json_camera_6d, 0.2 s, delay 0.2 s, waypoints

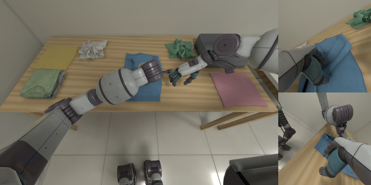R 239 -57 607, 0 50 87, -100 3 -2, 44, tips 22 26 154, 30 90 155, 6 91 154. L 34 -92 701, -2 46 89, 32 84 -43, 45, tips 21 -25 153, 30 -91 155, 6 -91 154. Base. Head -6 60. Camera 1382, 0 -50 -86
{"right": {"position": [0.239, -0.057, 0.607], "rotation": [0.030, 0.867, -0.498, -1.000, 0.025, -0.017], "gripper": 0.044, "thumb": [0.022, 0.026, 0.154], "index": [0.030, 0.090, 0.155], "middle": [0.006, 0.091, 0.154]}, "left": {"position": [0.034, -0.092, 0.701], "rotation": [0.947, -0.274, 0.166, 0.319, 0.844, -0.432], "gripper": 0.045, "thumb": [0.021, -0.025, 0.153], "index": [0.030, -0.091, 0.155], "middle": [0.006, -0.091, 0.154]}, "base": [0.000, 0.000, 0.000], "head": [-0.106, 1.044]}

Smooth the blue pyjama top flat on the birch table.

{"right": {"position": [0.238, -0.057, 0.607], "rotation": [0.028, 0.866, -0.499, -1.000, 0.023, -0.016], "gripper": 0.045, "thumb": [0.021, 0.025, 0.153], "index": [0.030, 0.089, 0.155], "middle": [0.006, 0.091, 0.154]}, "left": {"position": [0.035, -0.087, 0.712], "rotation": [0.948, -0.272, 0.162, 0.316, 0.846, -0.429], "gripper": 0.044, "thumb": [0.021, -0.025, 0.153], "index": [0.030, -0.091, 0.155], "middle": [0.006, -0.091, 0.154]}, "base": [0.000, 0.000, 0.000], "head": [-0.106, 1.044]}
